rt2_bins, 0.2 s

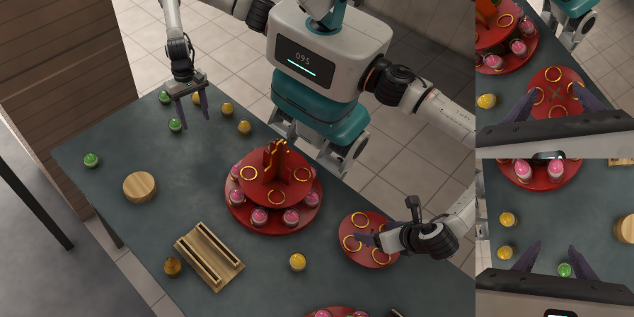R 377 -233 881, 5 22 -97, 97 -26 -1, 70. L 311 417 865, -25 -47 -85, -88 47 0, 90. Base. Camera 914 458 1832, -44 -40 -80, -68 73 0

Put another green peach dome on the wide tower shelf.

0 139 88 120 119 130 122 115 128 128 128 128 128 128 75 128 128 128
